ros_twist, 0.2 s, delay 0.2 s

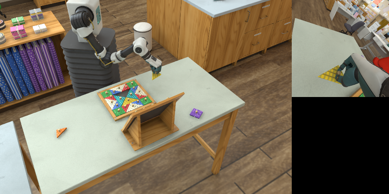R 497 -218 96, 0 1 -100, 100 -8 0, 2, tips 15 34 124, 16 58 126, 6 44 66, -10 41 59, -22 40 53. Base. Camera 648 -1643 1182, -12 73 -68, 99 14 -2

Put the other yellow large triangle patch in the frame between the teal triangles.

twist: {linear: {x: -0.136, y: -0.122, z: -0.005}, angular: {x: 0.01, y: 0.04, z: -0.75}}
gripper: {position: 0.000}
thumb: {thumb_x: 0.000, thumb_y: 0.000, thumb_z: 0.000}
index: {index_x: 0.000, index_y: 0.000, index_z: 0.000}
middle: {middle_x: 0.000, middle_y: 0.000, middle_z: 0.000}
ring: {ring_x: 0.000, ring_y: 0.000, ring_z: 0.000}
little: {little_x: 0.000, little_y: 0.000, little_z: 0.000}
cmd_vel: {linear: {x: 0.000, y: 0.000}, angular: {z: 0.00}}
